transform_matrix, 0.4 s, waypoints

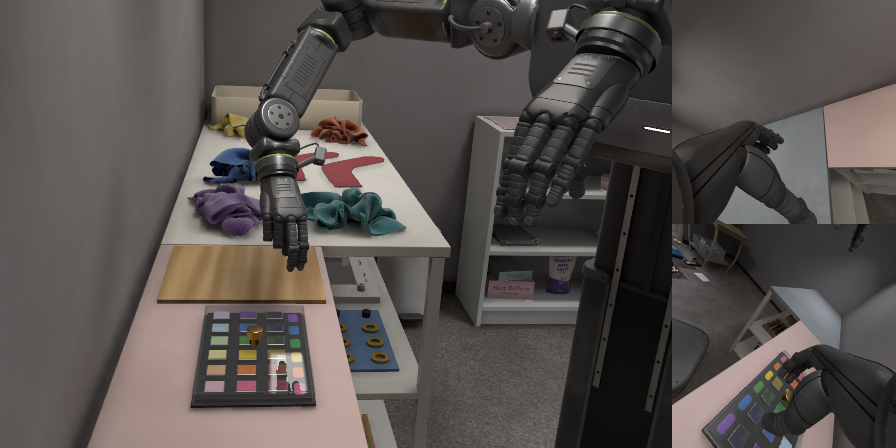R 350 -351 128, 1 1 -100, 42 91 1, 47, tips 12 10 104, 20 69 105, 5 69 106, -9 34 56, -18 32 50. L 463 121 360, 0 0 -100, -100 0 0, 81, tips 13 10 103, 18 -89 104, 3 -90 105, -11 -90 102, -24 -88 86. Base. Camera 967 425 519, -64 -70 -32, -75 66 5
right matrix: -0.908 0.420 0.007 0.350 0.420 0.908 0.013 -0.351 -0.001 0.015 -1.000 0.128; gripper: 0.047; thumb: 0.012 0.010 0.104; index: 0.020 0.069 0.105; middle: 0.005 0.069 0.106; ring: -0.009 0.034 0.056; little: -0.018 0.032 0.050
left matrix: 0.001 -1.000 -0.003 0.463 -1.000 -0.001 0.002 0.121 -0.002 0.003 -1.000 0.360; gripper: 0.081; thumb: 0.013 0.010 0.103; index: 0.018 -0.089 0.104; middle: 0.003 -0.090 0.105; ring: -0.011 -0.090 0.102; little: -0.024 -0.088 0.086
base: 0.000 0.000 0.000

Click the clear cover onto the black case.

right matrix: -0.828 0.560 -0.004 0.316 0.560 0.828 0.004 -0.369 0.005 0.001 -1.000 0.152; thumb: 0.012 0.010 0.105
left matrix: 0.001 -1.000 -0.003 0.464 -1.000 -0.001 0.002 0.122 -0.002 0.003 -1.000 0.360
